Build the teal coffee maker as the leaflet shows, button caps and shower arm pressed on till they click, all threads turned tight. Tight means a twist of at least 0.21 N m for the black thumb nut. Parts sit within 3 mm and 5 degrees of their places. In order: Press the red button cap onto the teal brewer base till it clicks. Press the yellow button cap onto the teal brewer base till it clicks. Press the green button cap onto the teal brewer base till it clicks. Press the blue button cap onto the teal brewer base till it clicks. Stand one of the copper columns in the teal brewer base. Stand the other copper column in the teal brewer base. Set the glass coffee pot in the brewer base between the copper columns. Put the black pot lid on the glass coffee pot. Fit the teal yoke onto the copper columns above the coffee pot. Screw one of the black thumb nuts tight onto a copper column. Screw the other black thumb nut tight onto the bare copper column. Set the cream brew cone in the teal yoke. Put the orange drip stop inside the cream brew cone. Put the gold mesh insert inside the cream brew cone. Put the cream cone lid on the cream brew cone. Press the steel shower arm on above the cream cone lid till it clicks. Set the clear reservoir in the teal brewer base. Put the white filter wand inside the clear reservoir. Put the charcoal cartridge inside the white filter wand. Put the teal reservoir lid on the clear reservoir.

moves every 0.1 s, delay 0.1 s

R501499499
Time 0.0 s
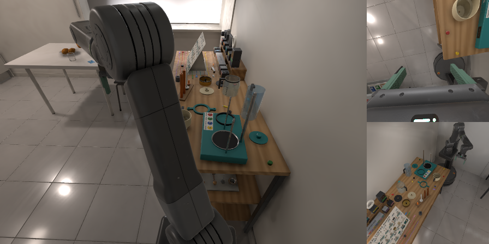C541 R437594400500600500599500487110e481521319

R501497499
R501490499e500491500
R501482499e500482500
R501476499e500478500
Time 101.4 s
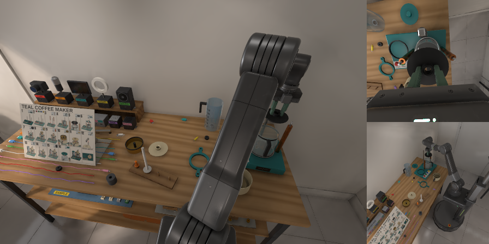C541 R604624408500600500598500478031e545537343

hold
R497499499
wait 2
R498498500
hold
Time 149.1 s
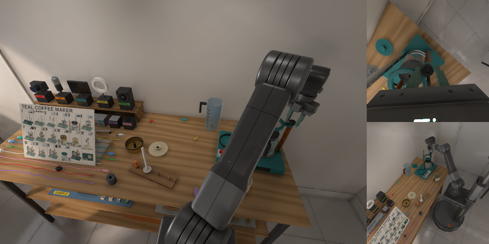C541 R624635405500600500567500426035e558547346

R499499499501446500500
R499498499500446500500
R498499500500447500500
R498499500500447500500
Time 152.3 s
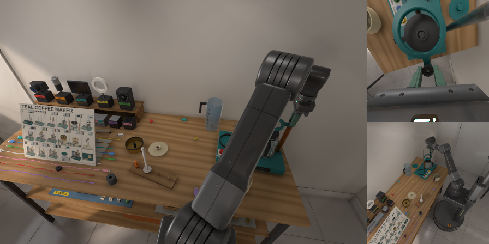C541 R625635405499600500544500590027e558547346

R498499499499551500500
R498499499499551500500
R498499499499550501500
R498499499499550501500
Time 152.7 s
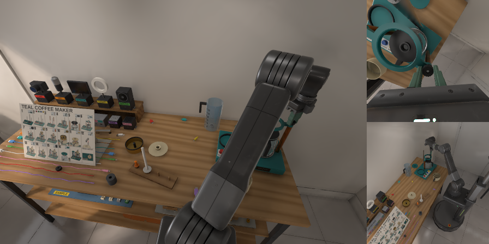C541 R624635405500600500594500533027e558547346

R498499499500551501500
R498499499500551501500
R498499499500551501500
R498499499500550501500
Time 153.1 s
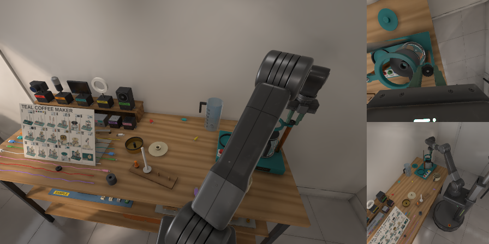C541 R624635405500600500591500458027e558547346

R498499499500550501500
R498499499500551501500
R498499499500551501500
R498499499500551500500
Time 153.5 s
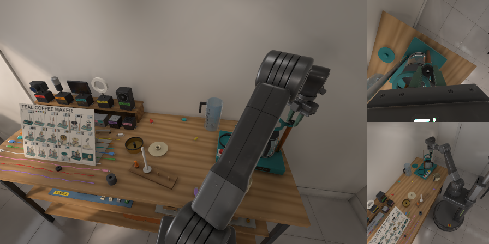C541 R624635405500600500535500406027e558547346

R498499499500550500500
R498499499500550500500
R498499499500551500500
R498499499500551500500
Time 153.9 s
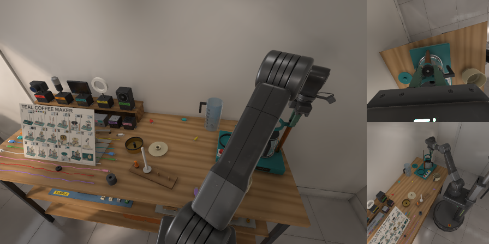C541 R624635405500600500460500408027e558547346

R498499499500551501500
R498499499500548501500
R499499499500530500500
R499499498499512500500
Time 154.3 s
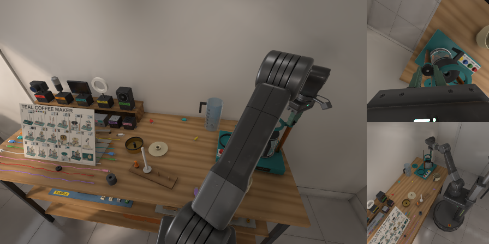C541 R624635405499600500409499460027e558547346

hold
hold
R498499498500501500511
hold
hold
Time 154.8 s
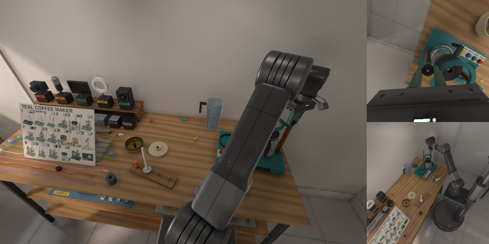C541 R624635405499600500405500469027e558547346

hold
hold
R500499499
hold
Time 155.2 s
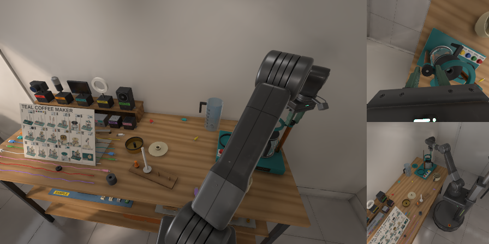C541 R624635405499600500405499469038e558547346

hold
hold
R498490499
R499482499500499500500
R499478499500494500500
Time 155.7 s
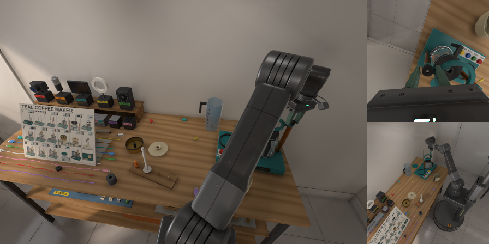C541 R624633405499600500405499469038e558547346

R499480499500489500500
R499484499500486500500
R498489499500485500500
R499492499500484500500
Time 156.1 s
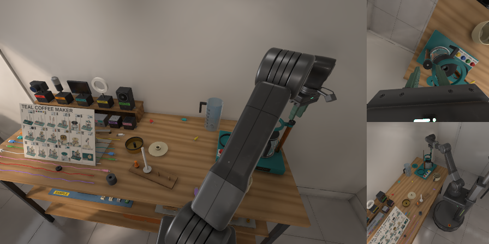C541 R625625405499600500410499456038e557545345

R499492499500484499500
R499492499500486499500
R498492499500487500500
R499494499500489500500
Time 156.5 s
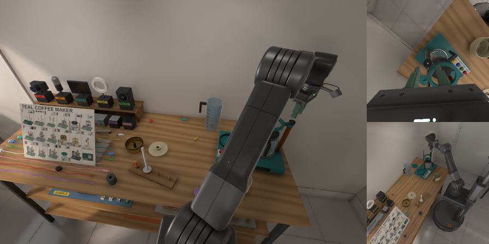C541 R625622405500600500423500436038e557545344

R499496499500493500500
R499497499500496500500
hold
hold
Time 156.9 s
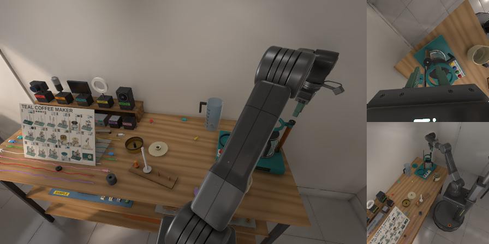C541 R625620405500600499431500427038e557544344

hold
B500504500
B500516501
R497499500 B500531501
B501544501
